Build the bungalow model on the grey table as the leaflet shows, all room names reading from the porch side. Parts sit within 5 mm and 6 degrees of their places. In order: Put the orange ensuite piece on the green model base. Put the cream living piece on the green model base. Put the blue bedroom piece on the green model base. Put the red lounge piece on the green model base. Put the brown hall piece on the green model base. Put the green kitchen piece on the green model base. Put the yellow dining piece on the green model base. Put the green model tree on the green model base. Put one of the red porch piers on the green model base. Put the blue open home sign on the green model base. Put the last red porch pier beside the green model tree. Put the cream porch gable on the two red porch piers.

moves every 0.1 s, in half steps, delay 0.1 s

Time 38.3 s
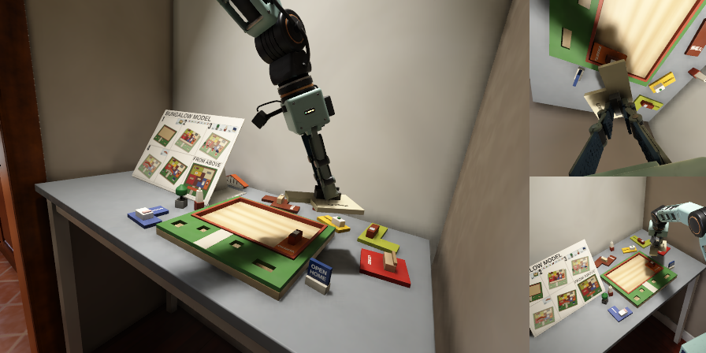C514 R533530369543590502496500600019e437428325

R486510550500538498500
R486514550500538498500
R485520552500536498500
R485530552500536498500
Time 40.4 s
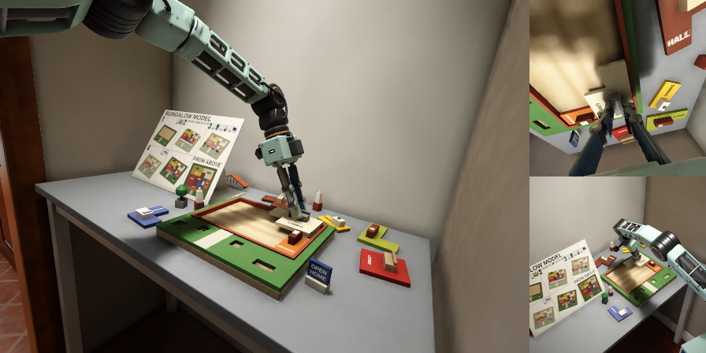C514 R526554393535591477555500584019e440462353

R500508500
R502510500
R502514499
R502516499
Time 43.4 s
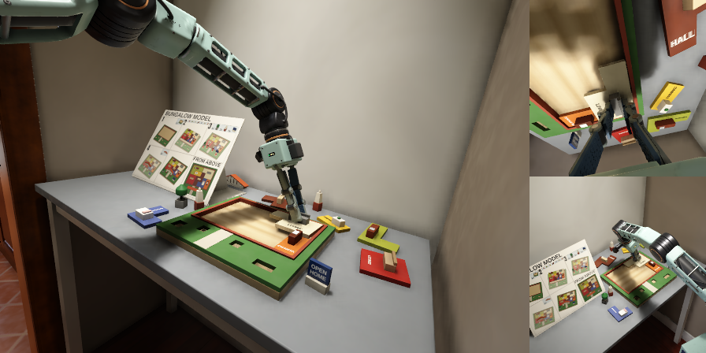C514 R526555393535590475555502583019e441464353

R500500500
R502492500
R503486503
R504486501
hold
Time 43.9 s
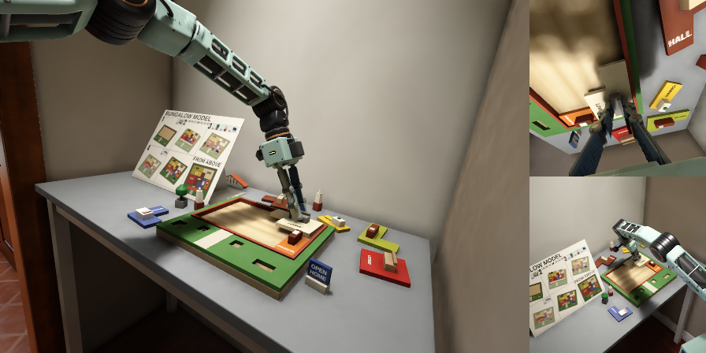C514 R527554393535591476555501583019e441464353

R500498500
hold
R500500502
R500504500
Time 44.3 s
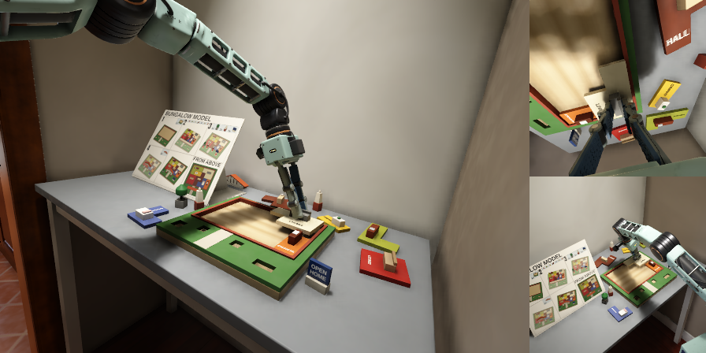C514 R527553393535591476555501583019e441463353

R500508500
R500510500
R500508500
R500508500
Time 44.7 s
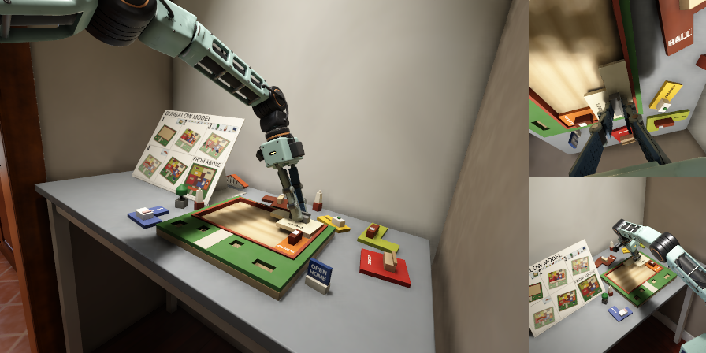C514 R527555393535591476555501583019e441464353

R500508500
hold
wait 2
R500502500502500500500
R500500500
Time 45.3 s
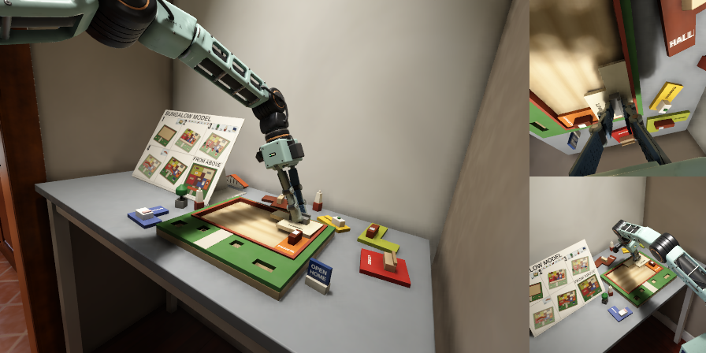C514 R527555393535590476555501584019e442465353

R498492500
R499484498
R499486498
hold
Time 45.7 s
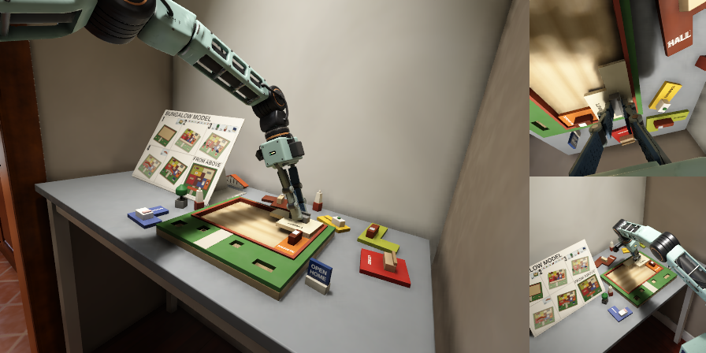C514 R527554393535591476555501584019e441463353

hold
hold
hold
R500504500
R500508500
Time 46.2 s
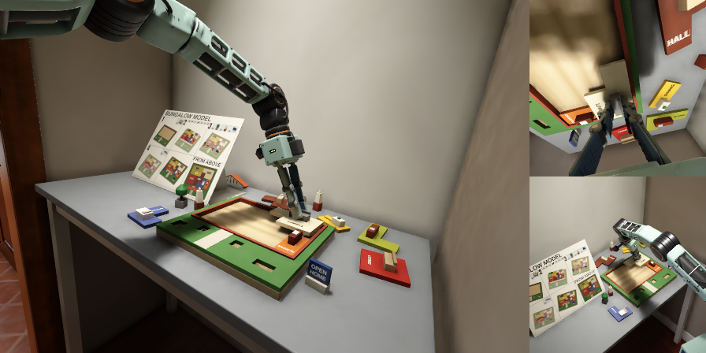C514 R527553393535591476555501584019e441463353

R500510500
R500508500
R500508500
R500508500
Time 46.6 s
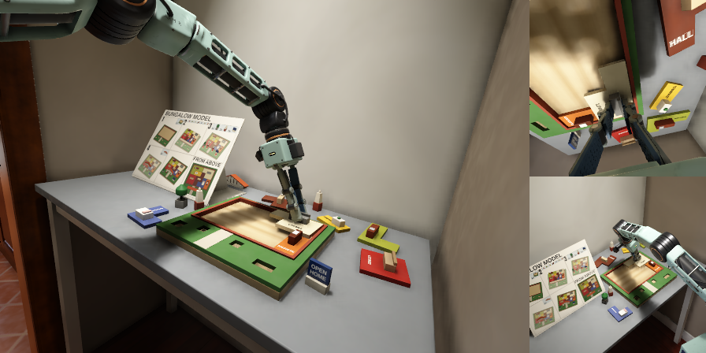C514 R527555393535591476555501584019e441463353

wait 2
R500506500
R500502500
R502494500
R502486500
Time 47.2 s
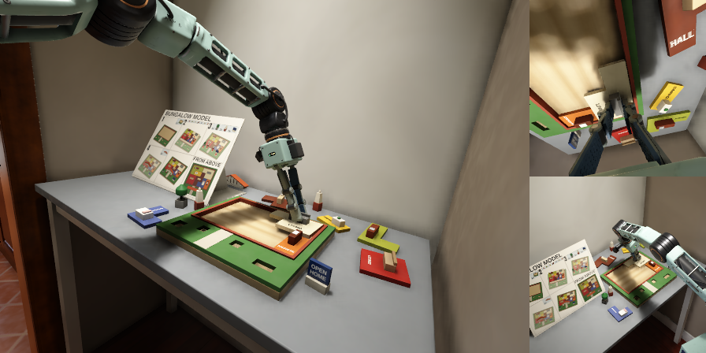C514 R527555393535590476555501584019e441464353

R502486500
hold
R500498500
hold
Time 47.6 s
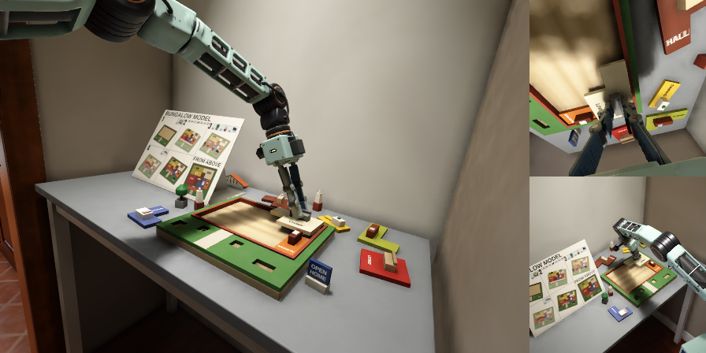C514 R527553393535591476555501584019e441463353

hold
R500504500
R500508500
R500510500
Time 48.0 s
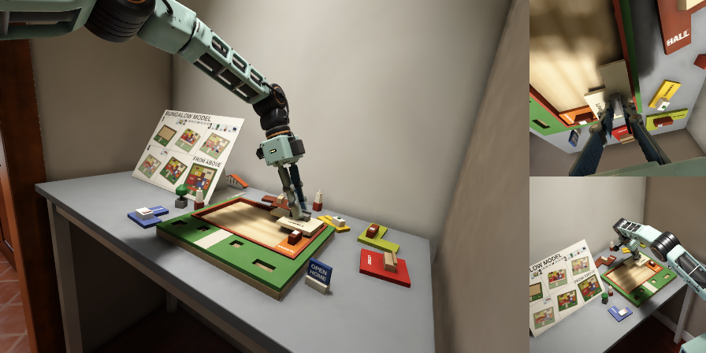C514 R527553393535591476555501584019e441463353

R500510500
R500510500
R500508500
hold
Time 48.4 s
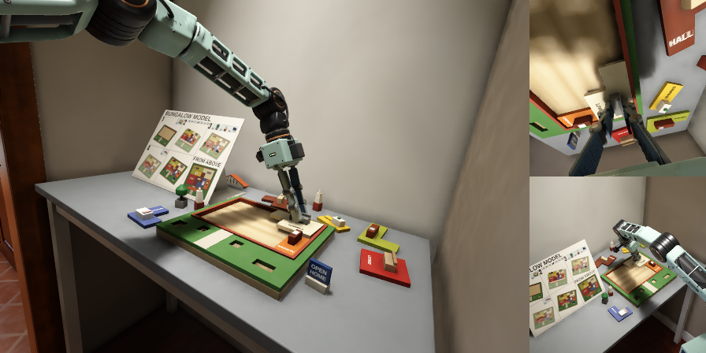C514 R527555393535591476555501584019e441464353

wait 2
R500500500
R500496500
R500490502
hold
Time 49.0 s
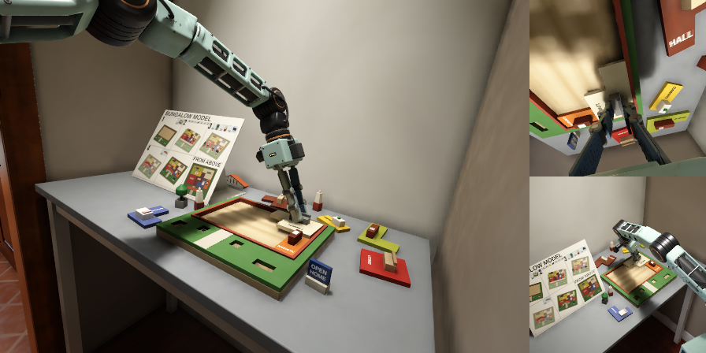C514 R527555393535591476555501584019e441464353

R500500500
R500508500
R500510500
hold
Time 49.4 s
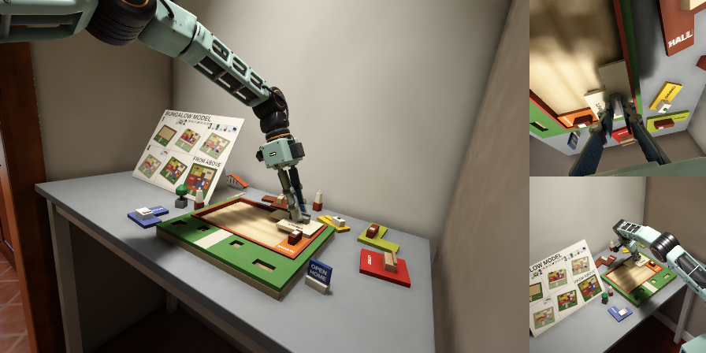C514 R527555393535591476555501584019e441464353

R500504500
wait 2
R500504500
R500506500
hold
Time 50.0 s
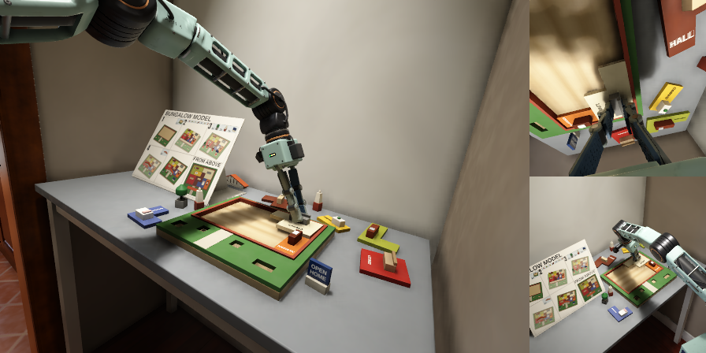C514 R527556393535590476555501584019e441464353

R500502500
R500502500
R500506500
hold
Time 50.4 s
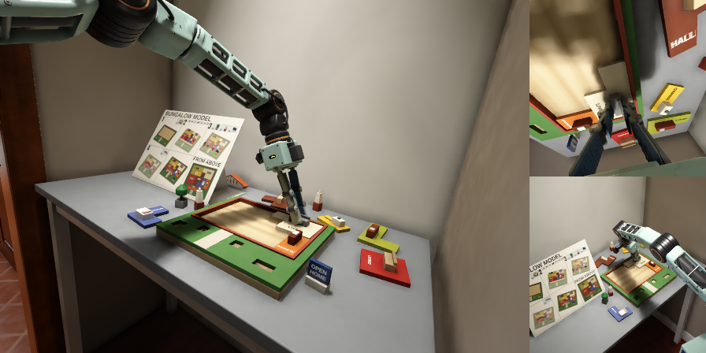C514 R527557393535591476555500583019e442465353

R500508500
hold
hold
hold
R500508500
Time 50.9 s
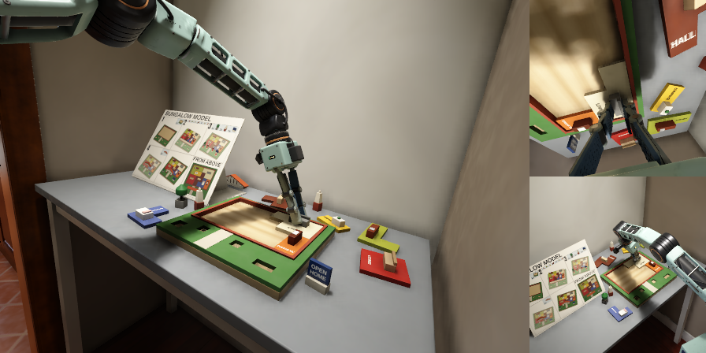C514 R527557393535591477555500583019e441465353

R500508502
R500510502
R500508502498502500500
R498508500498504500500
R498508500500506500500
hold
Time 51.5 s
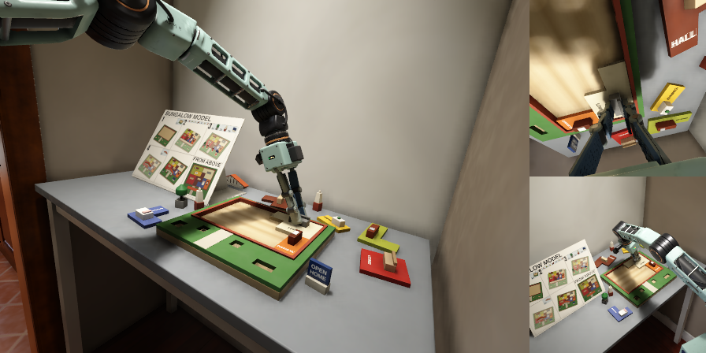C514 R527557393535590476556500583019e441465354

R498510500501502502500
hold
R498510500501500502500
R500510502
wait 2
R502510500
R504508501
R502508499
hold
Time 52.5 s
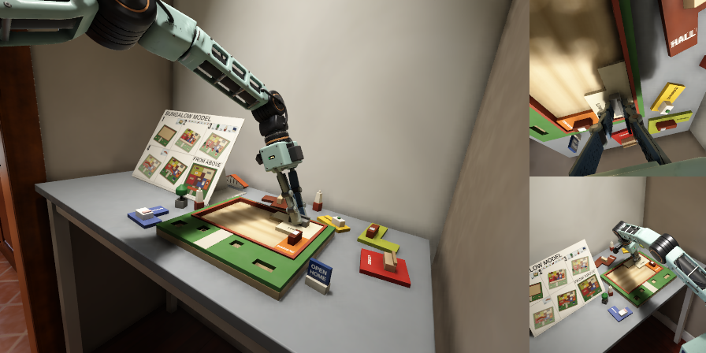C514 R527557393535590476556500583019e442465354

hold
R501510496
R500508498
R499508498
hold
R498510500
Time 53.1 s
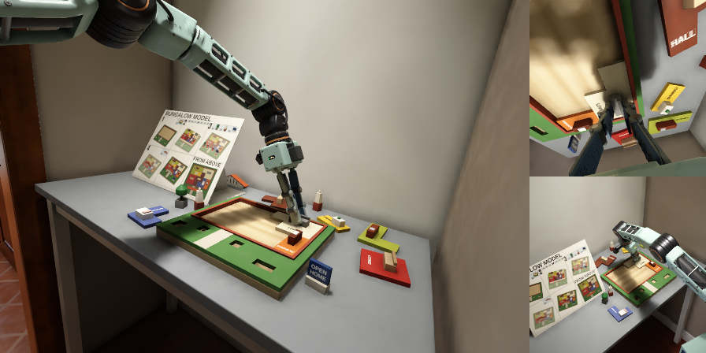C514 R527557393535591476556500583019e441465354

R498510501
hold
R497510503
hold
R499508506
R500508508
R501510506
R502508507
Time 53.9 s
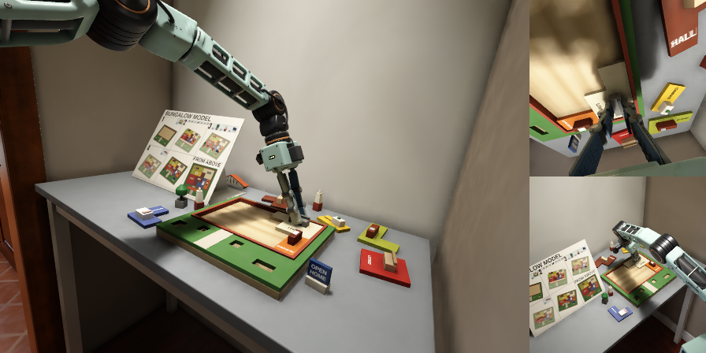C514 R527557393535591475556501583019e442466354

R504508509
R504508507
R505510505
R505508503
R503508503
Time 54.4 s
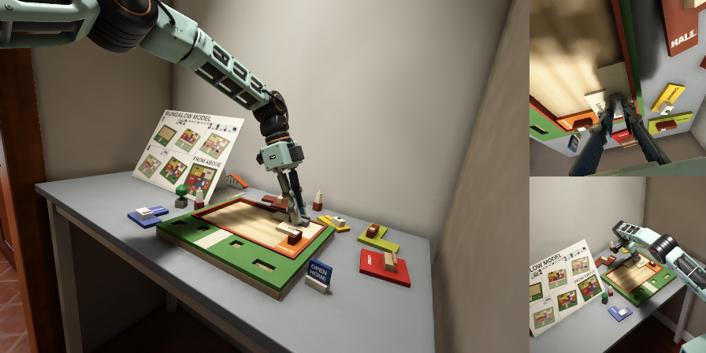C514 R527557393535591475556501583019e442466354

R502508500502498500500
R500508500
R499508498
R499510498502500500500
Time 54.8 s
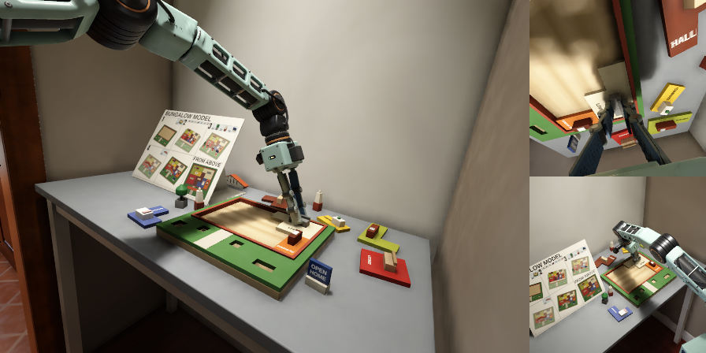C514 R527557393535591476556501583019e442465354

hold
R499508498
R497508495500502502500
R498510493
R496510493
R492510492
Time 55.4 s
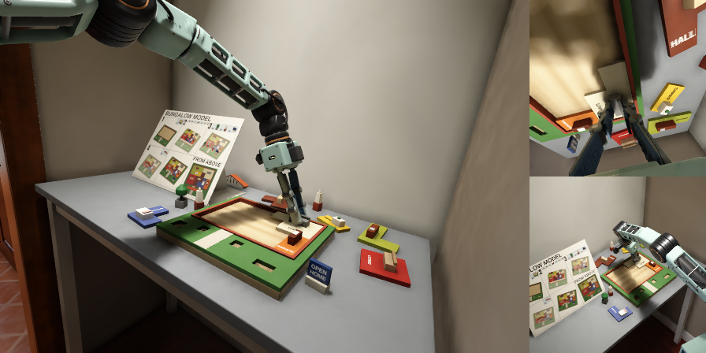C514 R527557393535591477556500583019e441464353

R492510492
hold
R491510494
R489510495
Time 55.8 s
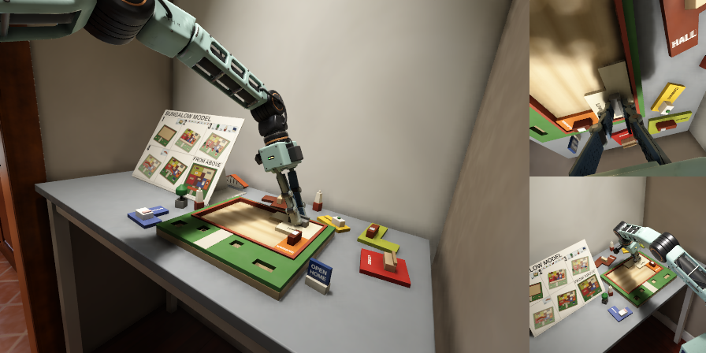C514 R526557393535591477556499583019e441463353

hold
R488510497
hold
R488512499
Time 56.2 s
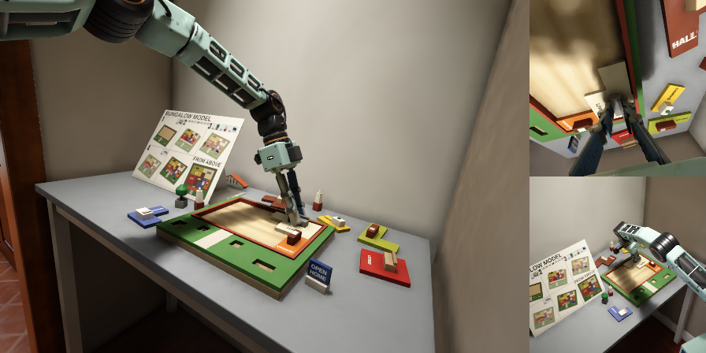C514 R526557393536591477555499583019e440463353

R487510501
R500500500500500500500
hold
hold
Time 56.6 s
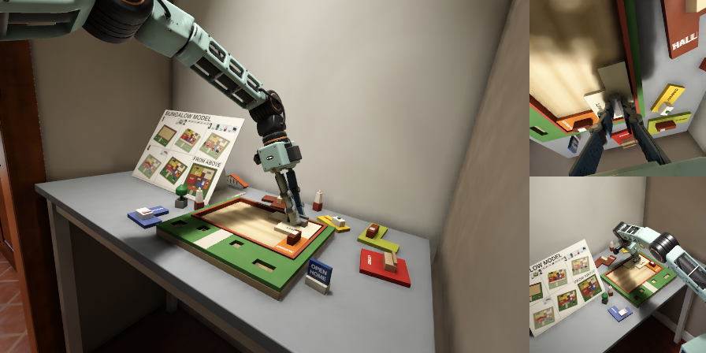C514 R526557393536590477555499584019e440463354

hold
hold
R500500500500500500510
R500500500500500500508
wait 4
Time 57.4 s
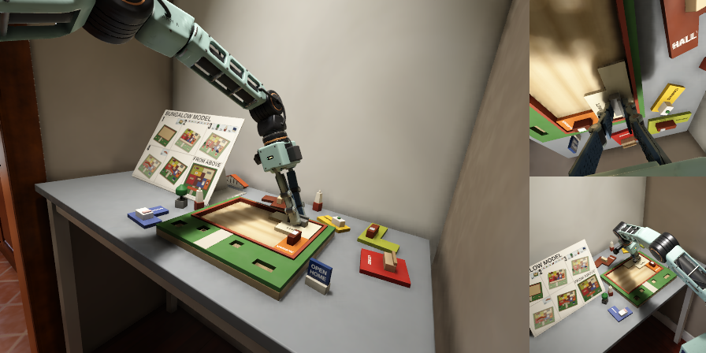C514 R526557393536590477555500583024e440463354

hold
hold
R500500500500500500473
hold
hold
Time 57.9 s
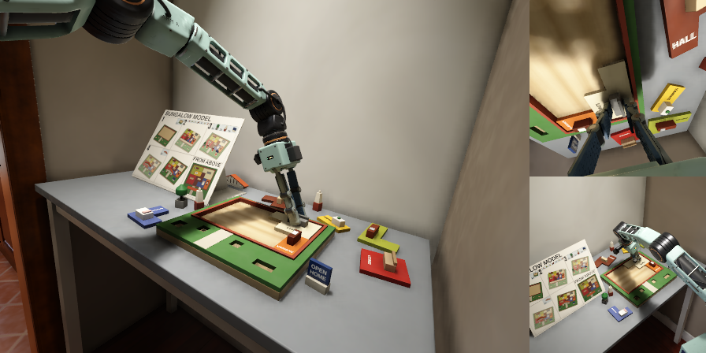C514 R526557393536590477555499583022e440463353

hold
hold
R502500500
R506500499
R506500499
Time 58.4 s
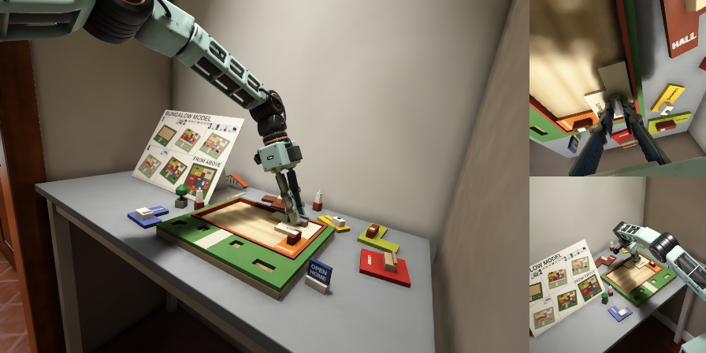C514 R526557393536590477555500583019e440463353

hold
hold
R502500500500500500510
R502500500500500500508
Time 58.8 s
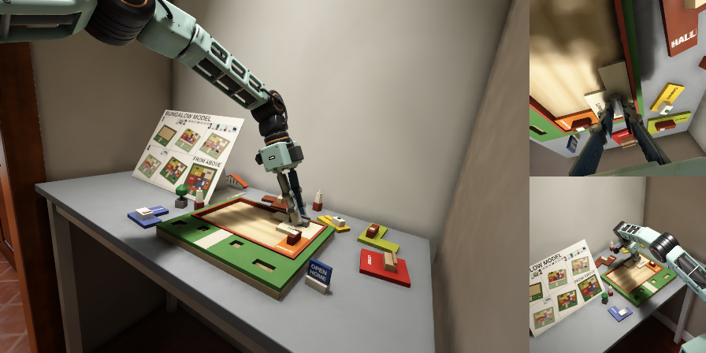C514 R527557393536590477555500583019e441464353

hold
hold
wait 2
R500480500
R496460499
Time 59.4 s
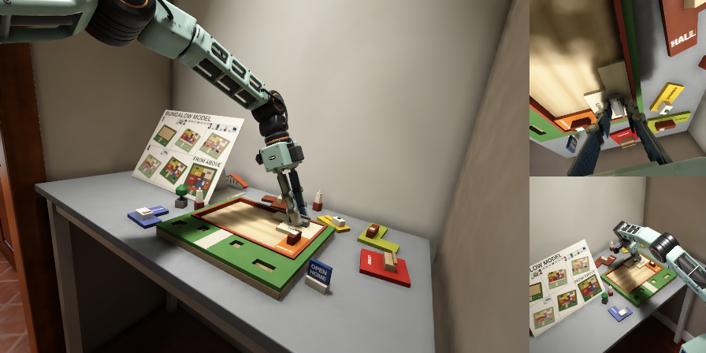C514 R527557393536590477555500583027e441464353

R476446498501500502500
R451444499505502505515
R424458500506502508500
R405480500508502510500
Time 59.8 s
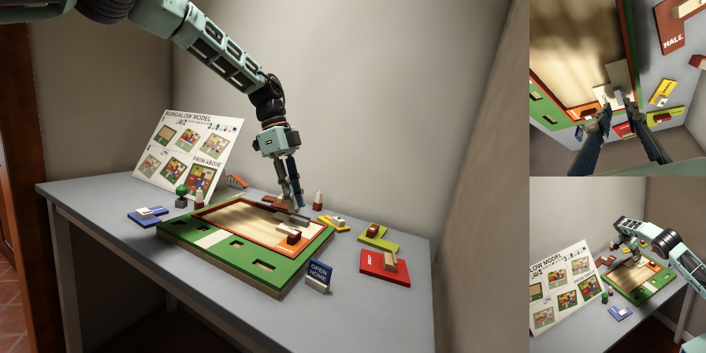C514 R522547393534591478555499583029e437455351

R398494498507504512500
R398498498507504512500
R396500498507502512500
R396502498507502514500
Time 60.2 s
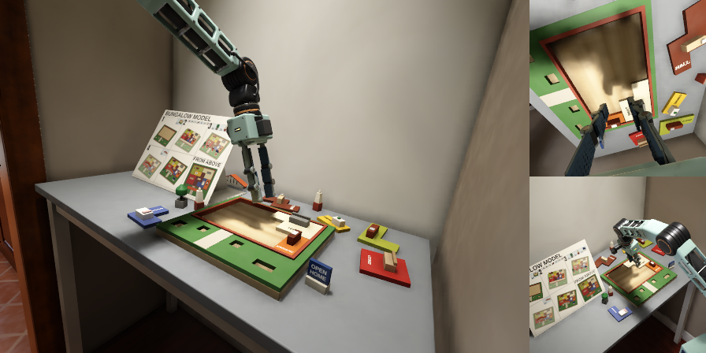C514 R500544393527595484557498582042e426441346

R398502498507504514500
R398500498505504512500
R397500500507504512500
R395500500507502514500
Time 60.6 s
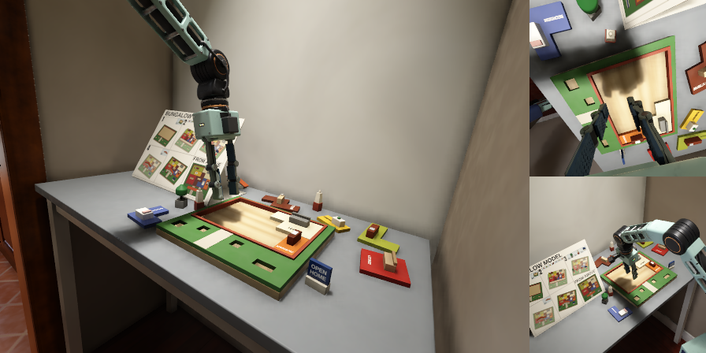C514 R477544392519598489559498581042e417431341

R398502498507502514500
R397502500507504512500
R397506500507504512500
R398510498507502514500
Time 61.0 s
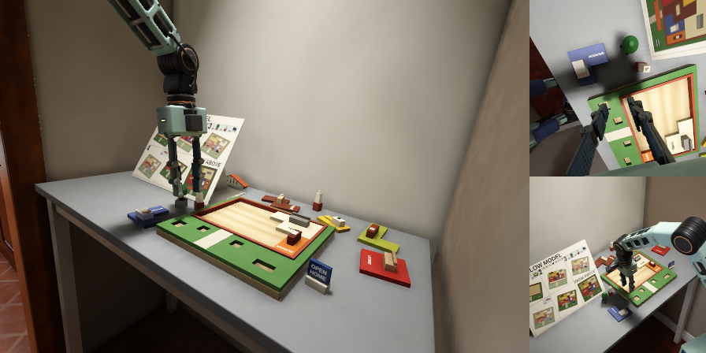C514 R455544392510599495560498580042e409425334

R410520499505502512500
R426528499504502509500
R449532500502502507500
R475528500
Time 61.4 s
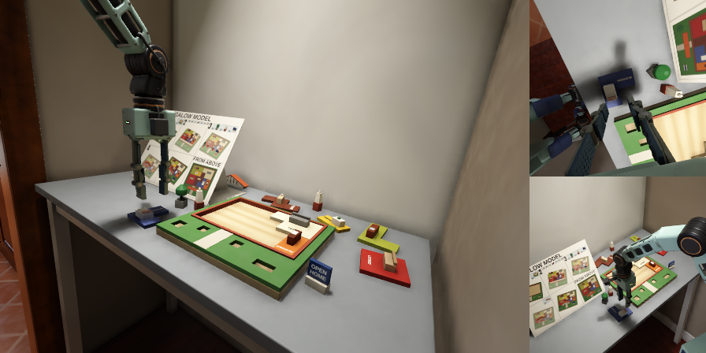C514 R435548391502600499562500579042e405422331

R492518500501500502500
R498506500
hold
hold
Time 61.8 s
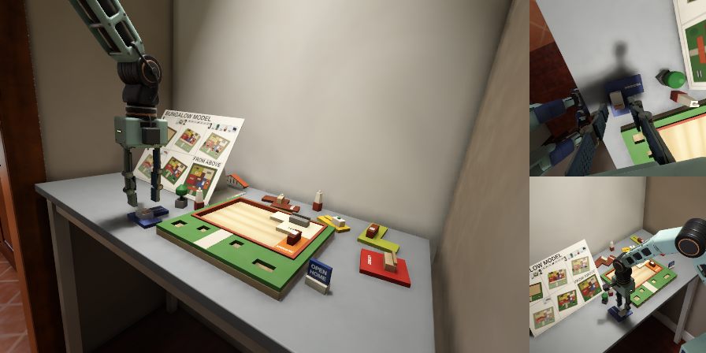C514 R431552391500600500562500578042e405423333

R500512500500500502500
R498524500501500502500
R500532500
R498532500
